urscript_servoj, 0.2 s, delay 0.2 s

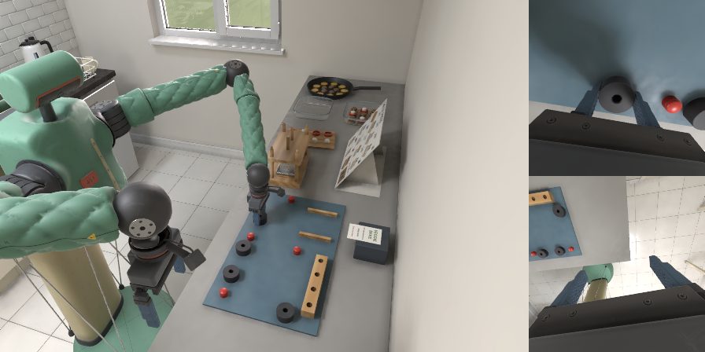R joints -14 124 24 106 123 -86 26, 653 -489 1311, 0 0 -100, 0 -100 0, 110. L joints 103 44 -122 117 -92 65 63, 669 181 886, 0 0 -100, -13 -99 0, 55. Torso joints 687. Base. Camera 935 -865 1900, -18 78 -60, 98 21 -3
servoj([-0.2476, 2.1648, 0.4123, 1.8523, 2.1496, -1.5079, 0.4622]) # right
rq_move(0) # right
servoj([1.7925, 0.7735, -2.1262, 2.0397, -1.6139, 1.1391, 1.1068]) # left
rq_move(127) # left
set_torso([0.687])
set_base([0.000, 0.000, 0.0000])

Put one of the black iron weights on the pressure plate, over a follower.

servoj([-0.2463, 2.1619, 0.4102, 1.8568, 2.1466, -1.5054, 0.4643]) # right
servoj([1.8589, 0.8076, -2.1087, 2.0615, -1.5518, 1.1856, 1.0720]) # left
rq_move(150) # left
set_torso([0.690])
set_base([0.000, 0.000, -0.0002])
